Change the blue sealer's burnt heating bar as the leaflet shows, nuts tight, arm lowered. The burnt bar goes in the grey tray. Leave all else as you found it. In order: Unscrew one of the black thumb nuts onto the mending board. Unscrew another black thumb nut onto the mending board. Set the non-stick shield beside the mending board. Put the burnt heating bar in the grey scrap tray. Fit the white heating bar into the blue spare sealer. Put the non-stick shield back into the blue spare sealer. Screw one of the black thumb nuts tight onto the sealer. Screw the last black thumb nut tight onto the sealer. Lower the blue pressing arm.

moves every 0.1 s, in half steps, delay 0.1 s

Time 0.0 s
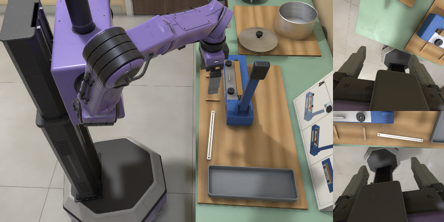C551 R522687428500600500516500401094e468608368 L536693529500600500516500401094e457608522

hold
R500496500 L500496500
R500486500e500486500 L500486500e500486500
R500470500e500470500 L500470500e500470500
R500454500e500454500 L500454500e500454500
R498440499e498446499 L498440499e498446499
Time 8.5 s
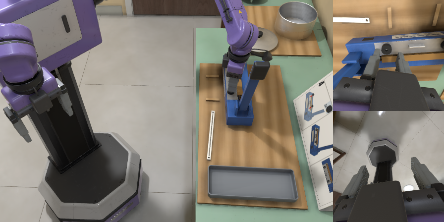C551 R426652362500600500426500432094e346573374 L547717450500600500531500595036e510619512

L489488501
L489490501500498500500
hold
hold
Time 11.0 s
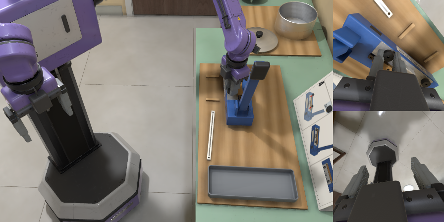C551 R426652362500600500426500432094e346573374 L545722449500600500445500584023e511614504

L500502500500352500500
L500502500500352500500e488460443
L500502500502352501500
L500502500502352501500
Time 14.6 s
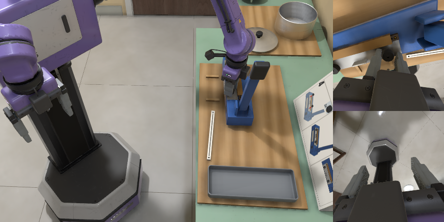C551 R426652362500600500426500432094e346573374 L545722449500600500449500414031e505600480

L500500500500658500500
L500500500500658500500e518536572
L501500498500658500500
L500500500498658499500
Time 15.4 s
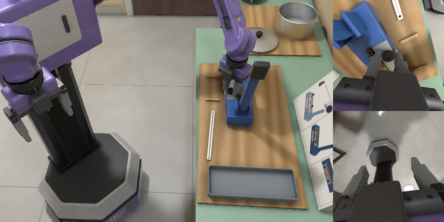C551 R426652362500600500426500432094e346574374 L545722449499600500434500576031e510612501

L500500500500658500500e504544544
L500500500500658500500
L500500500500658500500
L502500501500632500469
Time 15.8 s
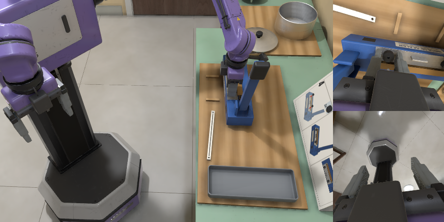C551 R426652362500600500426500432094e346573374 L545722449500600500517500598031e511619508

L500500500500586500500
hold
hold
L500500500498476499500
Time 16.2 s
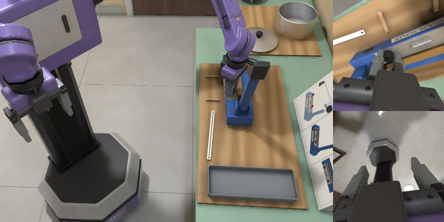C551 R426652362500600500426500432094e346573374 L545722449500600501561500579022e511622511

L500500500498426499500e499490496
L500500500500382500500
L500498500500354500500
L500498500500344500500e498464470
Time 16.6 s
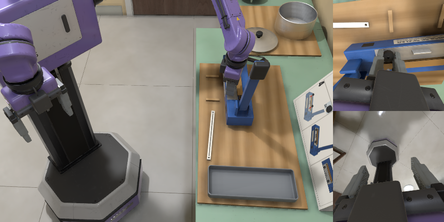C551 R426652362500600500426500432094e346573374 L545722449500600500525500597022e511620510

L500500500500342500500
L500500500500342500500
L500500500500340500500
L500500500500340500500e490456448
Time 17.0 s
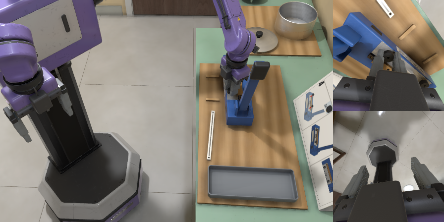C551 R426652362500600500426500432094e346573374 L545722449500600500441500581022e511614504

L500500500500340500500
L499500502502340501500
L499500502502340501500e486460436
L499500502502340501500
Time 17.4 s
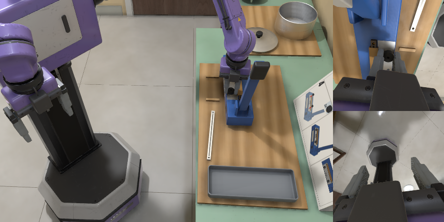C551 R426652362500600500426500432094e346574374 L545722449500600499400500504022e509607495

L499500502502340501500
L499500502502342501500
L499500502502342501500
L498500499502342501500
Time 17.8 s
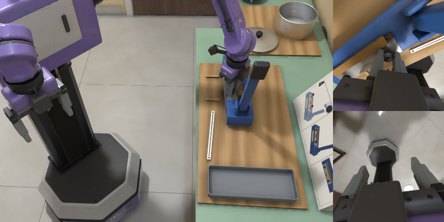C551 R426652362500600500426500432094e346573374 L545722449500600500434500425022e506602484

L498500499502340501500e478486435
L498500499502340501500
L498500499502340501500
L498500499502342501500
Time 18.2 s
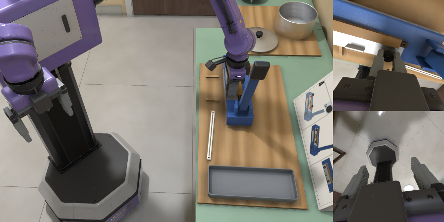C551 R426652362500600500426500432094e346573374 L545722449500600499517500402022e503599474

L498500499502342501500
L498498499502368501500
L498498499502416501500
L498498499500460500500
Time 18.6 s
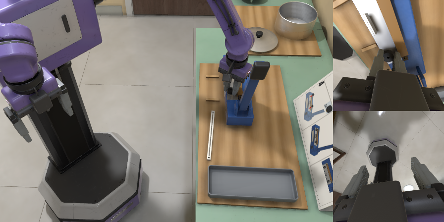C551 R426652362500600500426500432094e346573374 L545722449500600500584500446022e499599464

hold
hold
L500500500500500500500
hold
hold
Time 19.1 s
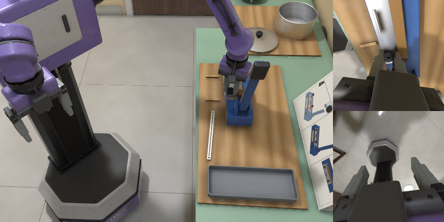C551 R426652362500600500426500432094e346573374 L545722449500600500589500455022e498599462

L498500499500500500510
L498500499500500500509
hold
L500498500
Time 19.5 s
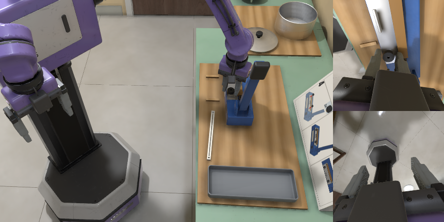C551 R426652362500600500426500432094e346573374 L545722449500600500589500455032e498599462

L500498500500508500500
L500500500500550500500
L500502500500598500500
L500502500500636500500
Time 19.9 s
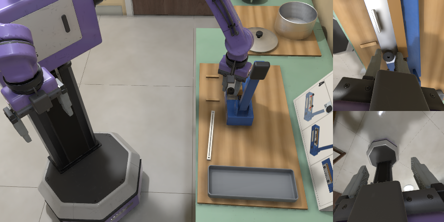C551 R426652362500600500426500432094e346573374 L545722449500600500586500449031e498599463

L502500501500652500500e525502563
L502498501500658500500
L500498500500658500500
L500498500500658500500
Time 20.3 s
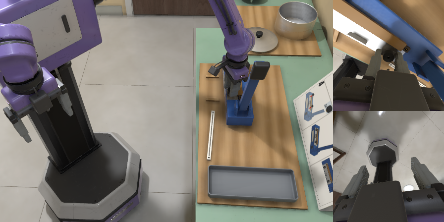C551 R426652362500600500426500432094e346573374 L545722449500600500524500403031e502599472

L500500500500658500500
L500500500500658500500
L500500500500658500500e522526573
L500500500500658500500
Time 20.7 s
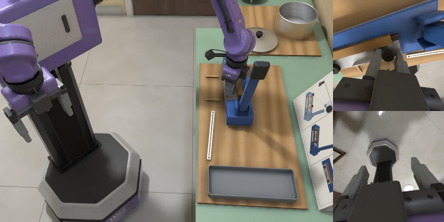C551 R426652362500600500426500432094e346573374 L545722449500600500440500420031e506601482

L500500500500658500500
L502500501500660500500
L502500501500660500500
L500500500500660500500
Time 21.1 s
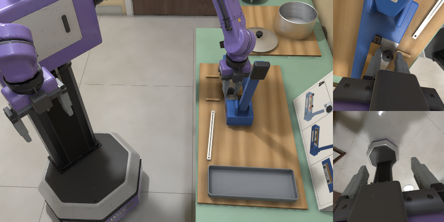C551 R426652362500600500426500432094e346573374 L545722449500600500400500496031e509606493

L500500500498658499500e511546561
L500500500498658499500
L500500500498658499500
L500500500500658500500e504544544
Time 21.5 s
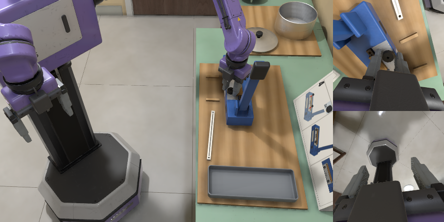C551 R426652362500600500426500432094e346573374 L545722449500600500434500576031e510613503

L500500500500652500469
L502500501500610500500
L502500501500562500500
hold
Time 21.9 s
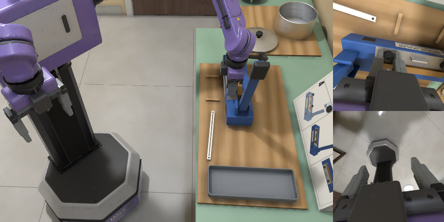C551 R426652362500600500426500432094e346573374 L545722449500600500504500600023e511619509

L502500501500498500500
L500500500500452500500
L500500500501402498500e498476482
L500500500501364498500
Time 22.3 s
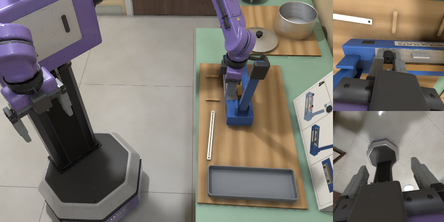C551 R426652362500600500426500432094e346573374 L545722449499600500516500599023e511619509

L500500500500348500500
L500500500500342500500e495458458
L500500500500340500500
L500500500500340500500
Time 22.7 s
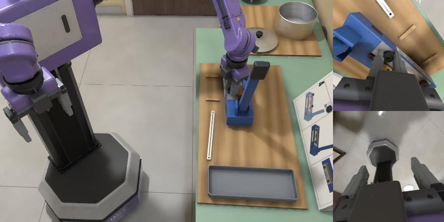C551 R426652362500600500426500432094e346573374 L545722449500600500441500581023e511614504

L499500502502340501500
L499500502502340501500e485460438
L499500502502340501500
L499500502502340501500
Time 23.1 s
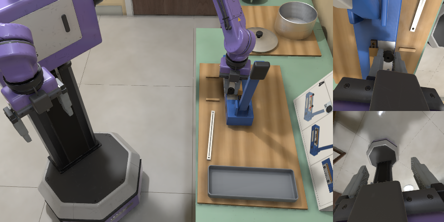C551 R426652362500600500426500432094e346573374 L545722449500600499400500504023e509606494

L499500502502342501500
L499500502500342500500
L497500501500342500500
L497500501500340500500e480484436
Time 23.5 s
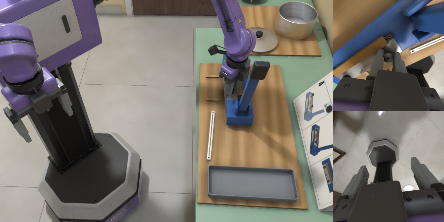C551 R426652362500600500426500432094e346574374 L545722449500600500426500433023e506601483

L497500501500340500500
L497500501500340500500
L497500501499342502500
L498500499499342502500
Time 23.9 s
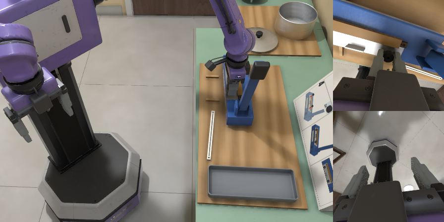C551 R426652362500600500426500432094e346574374 L546722449501600500517500401023e502599473

L498500499500350500500
L498500499502390501500
L498500499502438501500
hold
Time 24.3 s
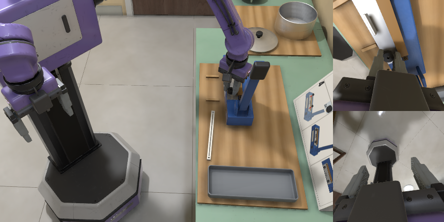C551 R426652362500600500426500432094e346574374 L545722449500600500584500445023e499599464

hold
hold
hold
L498500499500500500510
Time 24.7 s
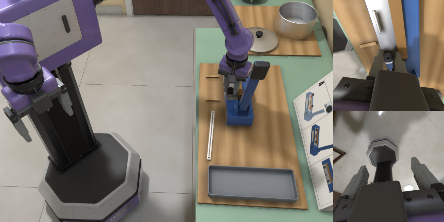C551 R426652362500600500426500432094e346574374 L545722449500600500589500455023e498599462

L498500499500500500508
hold
hold
L500500500500526500500
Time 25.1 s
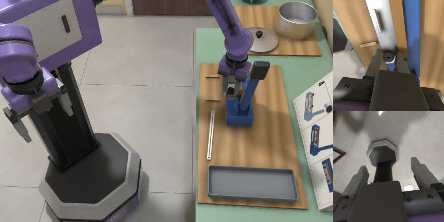C551 R426652362500600500426500432094e346574374 L545722449500600500589500455031e498599462

L500500500500574500500
L500500500500620500500e521500549
L500500500500646500500
L502500501500656500500
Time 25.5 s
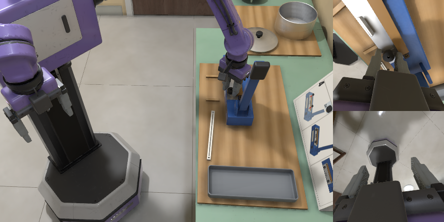C551 R426652362500600500426500432094e346574374 L545722449500600500563500423031e500599466

L502500501500658500500
L500500500500658500500
L500500500500658500500
L500500500500658500500e523518569
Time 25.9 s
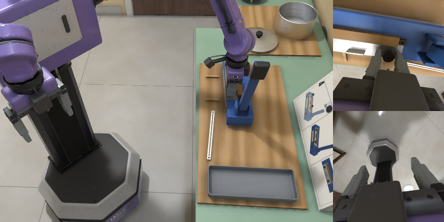C551 R426652362500600500426500432094e346574374 L545722449500600500480500402031e503599476

L500498500500658500500
L500498500500658500500
L502500501501658498500
L502500501501660498500e517538569
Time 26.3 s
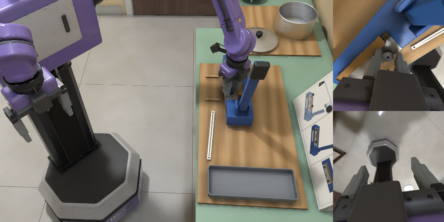C551 R426652362500600500426500432094e346573374 L545722449499600500411499454031e507603487

L501500498500660500500
L500500500500660500500
L502500501500658500500
L500500500500658500500e510548558
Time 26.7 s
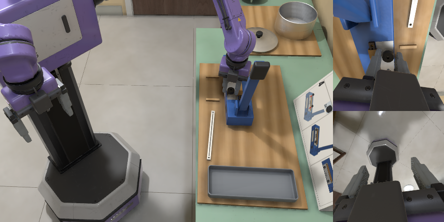C551 R426652362500600500426500432094e346574374 L545722449500600500408500540031e510609498

L500500500500658500500
L500500500498658499500
L502500501498658499500
L500500500500632500469
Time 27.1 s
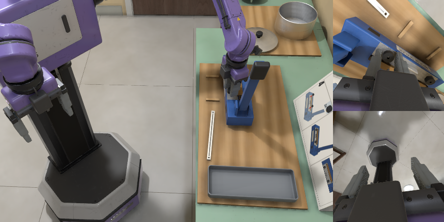C551 R426652362500600500426500432094e346573374 L545722449500600500473500596031e511616506

L500500500500586500500
hold
hold
L500498500500476500500
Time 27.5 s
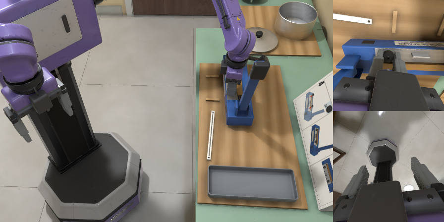C551 R426652362500600500426500432094e346573374 L545722449500600500521500598024e511620509

L500500500500426500500e499486489
L500498500500382500500
L500498500500356500500
L500498500500344500500e496460463
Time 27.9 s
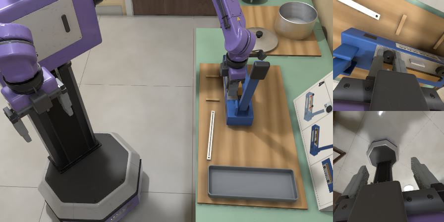C551 R426652362500600500426500432094e346573374 L545722449500600500480500598024e511618508

L500500500500342500500
L500500500500340500500
L500500500500340500500e490456444
L500500500502340501500
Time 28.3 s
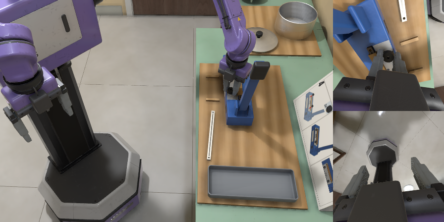C551 R426652362500600500426500432094e346573374 L545722449500600499412500547024e510611501

L500500500502340501500
L500500500502340501500e485464433
L500500500502340501500
L500500500502340501500
